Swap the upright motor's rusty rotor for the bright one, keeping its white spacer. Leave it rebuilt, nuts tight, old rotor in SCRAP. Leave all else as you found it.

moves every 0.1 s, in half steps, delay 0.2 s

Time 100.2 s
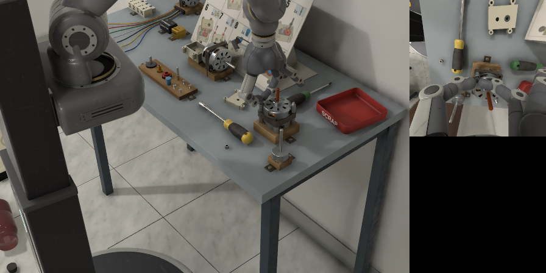C539 R528736581500600500567500574003t500485658i530622660m500511660r470621659e494581546

R499500501500388500500i500498502r500496503e516514458
R497500500500390500500m500491495r500496503
R497502500500390500500t500507496i500498501m500490495r500496503
R497502500500390500500
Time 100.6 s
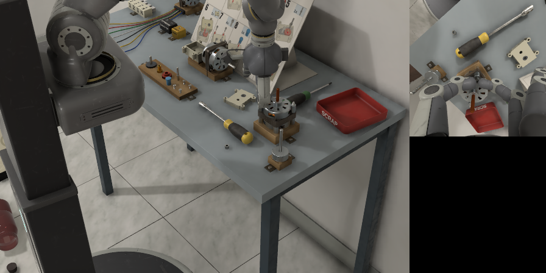C539 R528736581500600500487500599003t500485658i530619662m500511660r470616663e498583538

R499502501501420501500t500508496i500498501m500489494r500497502
R499502501501466501500t500508495i500495504m500488493
Rt500509495i500493505r500497502
Rm500487492
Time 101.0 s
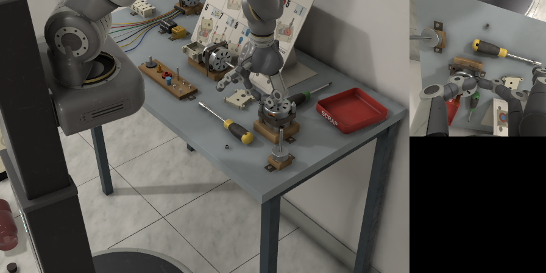C539 R527736581500600500423500563002t500485658i530617663m500511660r470613666e500586531

Ri500497502r500498502
R499502501500504500500t500504498i500501499m500494497r500499500
R499502501500510500500t500499500i500503498m500500501r500501499
R499502501500532500500t500498500m500502500
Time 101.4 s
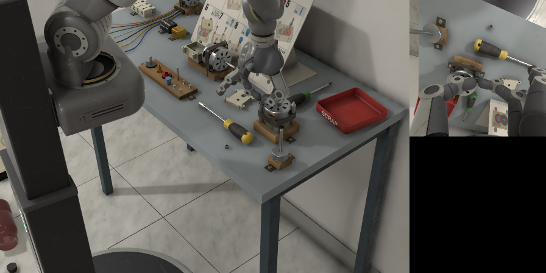C539 R527736581500600500420500560002t500485658i530611668m500511660r470610668e501586530

R499502501500562500500t500497500m500503500
R500502500499586501500
R501500501500600500500t500498500m500502500
R503500500500610500500e489488529
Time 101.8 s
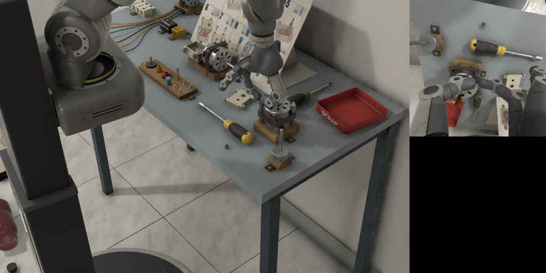C539 R527736581500600500431500573004t500484658i530613666m500511661r470611667e500585533

R503500500500614500500
R503500500500614500500t500501500i500503498m500501500r500504497
R500500500500614500500i500507495r500509494
R500498497500614500500i500509493r500510493
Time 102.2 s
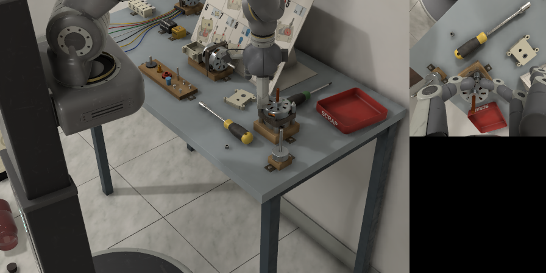C539 R528736581500600500514500599009t500481658i530613666m500514661r470611667e497583540

R501498499500610500500i500507494r500509493
R501500499500584500500i500504496
R500500500500540500500i500503497r500504497
Ri500505496
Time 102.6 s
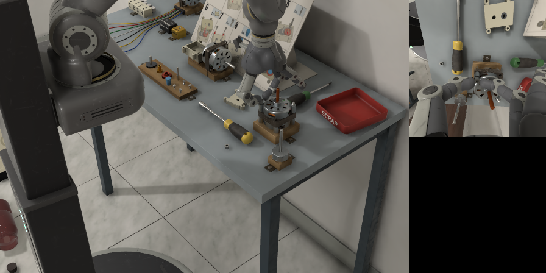C539 R528736581500600500578500562009t500482658i530621660m500514661r470620661e493580548

Rt500501500i500503497
Ri500504496
R500500500500496500500t500505500m500494500
R500500500500494500500t500505500
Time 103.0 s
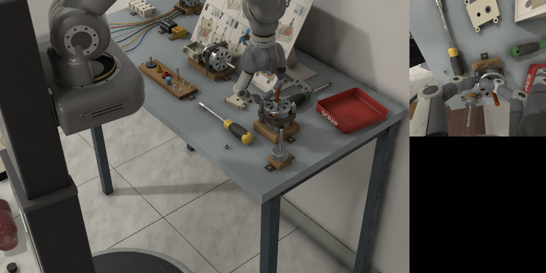C539 R528736581500600500593500538008t500483658i530623658m500514661r470625657e492580550

R500500500500492500500t500505500
R500500500500492500500t500503498i500499501m500495497
R501502501500476500500i500496503m500494496r500498502
R501502501500448500500i500495505r500497503
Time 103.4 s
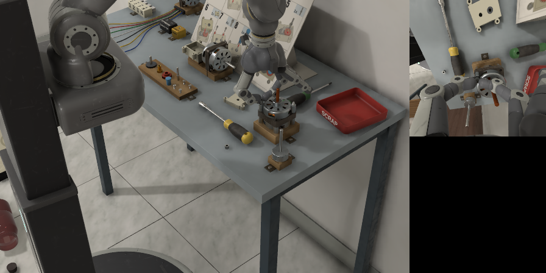C539 R528736581500600500591500541003t500485659i530625657m500512662r470625657e492580550

R500502500500420500500i500495505m500495497
R499502501500400500500i500496504r500497502e519510461
R499502501500388500500i500499501
R499502501500386500500
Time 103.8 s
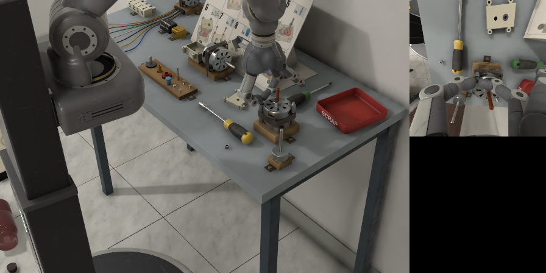C539 R528736581500600500570500572003t500485658i530621660m500511660r470622659e494581546

R499500501500386500500t500503498r500497502
R499500501500388500500
R497502500500392500500
R497502500500394500500
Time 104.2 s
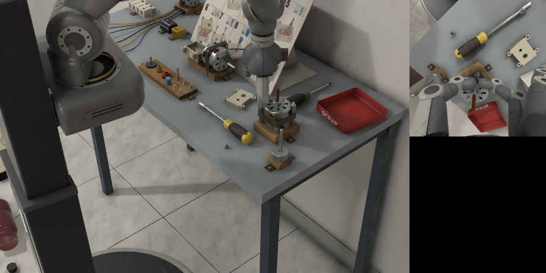C539 R527736582500600500491500600003t500484658i530620661m500511660r470620661e498583538

R500500500500412500500t500505497m500494497r500498502
R500500500500454500500i500499501r500497502
Rt500506497m500493496r500497503
R499502501499500501500i500498501m500492496r500497502
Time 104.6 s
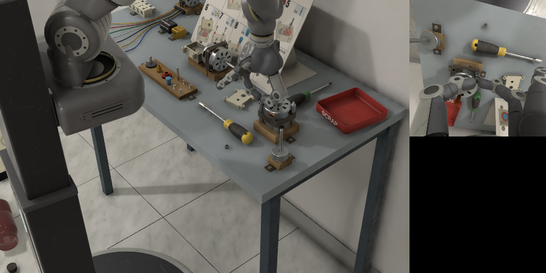C539 R527736581500600500424500565003t500484658i530620661m500511660r470617663e500586531

Rt500507496m500491495
Ri500499501m500490495r500497502
R499502501500502500500t500504498m500494497r500499500
R499502501500506500500t500501500m500499500r500501499
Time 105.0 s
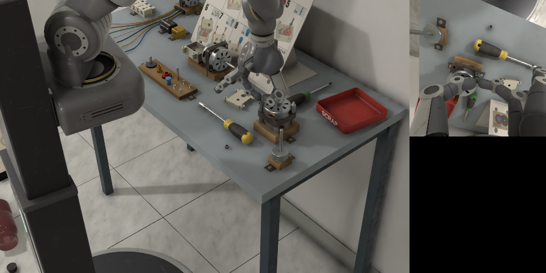C539 R527736581500600500421500561003t500485658i530617663m500511660r470613666e501586531

R499502501501522501500t500499500m500501500r500502499
R500502500501552501500t500497500m500503500
R501502501500578500500e493492520
R501500501499596499500
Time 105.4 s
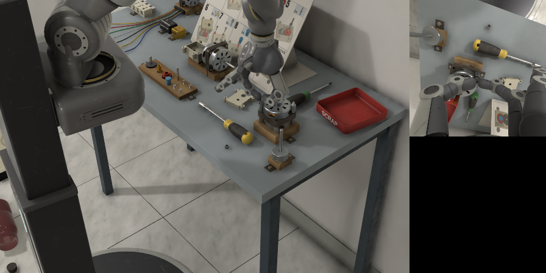C539 R527736581500600500425500566003t500484658i530618663m500511660r470614665e500586531

R501500501500608500500
R500500500500612500500t500501500i500502498m500501500r500502498
R501498499500614500500i500504497m500501500r500505496
R501498499500614500500i500505496r500506495
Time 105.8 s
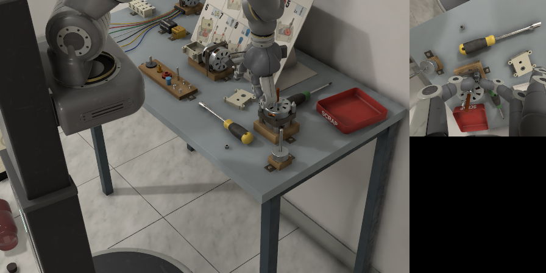C539 R527736582500600500485500599008t500482658i530618663m500513660r470615665e498584537

R501500499500614500500r500507495
R501500499500612500500i500505496r500505496
R501500499500596500500i500503497r500504497e487496525
R501500499500554500500i500502498
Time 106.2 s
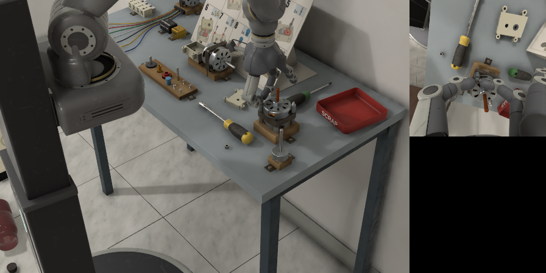C539 R528736581500600500558500581008t500483658i530620661m500514660r470619661e494581546

Ri500502498r500501499
Ri500504496
R499500501
hold
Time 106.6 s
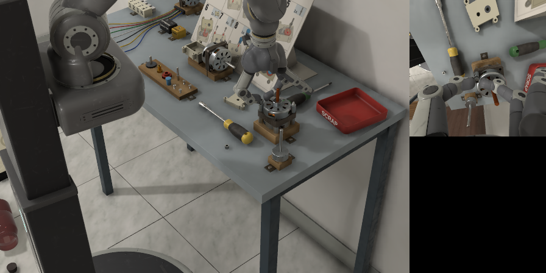C539 R528736581500600500593500537008t500483658i530621660m500514660r470624657e493580549

Rt500502500i500503497m500498500
R500500500500498500500t500505500m500495500
R500500500500494500500t500505500m500495500
R500500500500492500500t500500499m500495500
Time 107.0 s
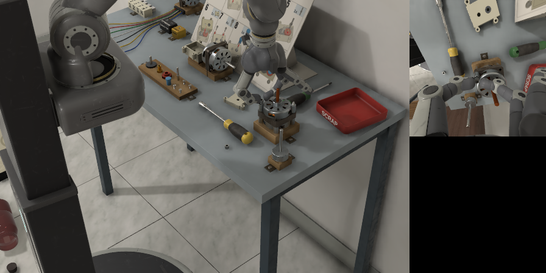C539 R528736581500600500592500538008t500483658i530621660m500514660r470624657e493580549

R500500500500490500500t500503498i500503497m500495497r500499501
R500502500500470500500i500502498r500497503
R500502500500442500500t500504498i500501499m500495497r500495504
R499500501500416500500i500501499r500497503
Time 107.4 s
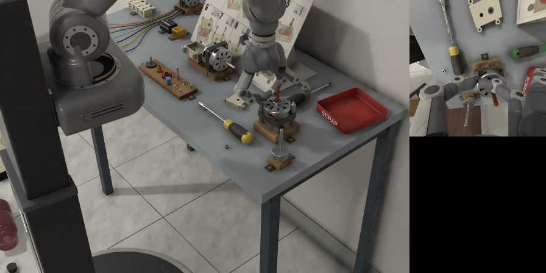C539 R528736581500600500590500543003t500484658i530621661m500511661r470624657e493580549

R499500501500396500500t500505498i500501499m500494497
R499502501500388500500t500505497i500501499m500493496r500497503
R499502501500386500500t500506497i500501499m500492496r500498502
R499502501500388500500
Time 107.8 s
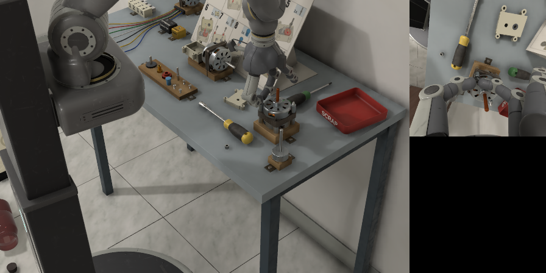C539 R528736581500600500550500587003t500485658i530618663m500511660r470621660e495581543

R499502501500390500500i500501499m500491495
R499502501500392500500
R497502500500394500500t500507496m500489494r500499501e518518460
R499502501500420500500
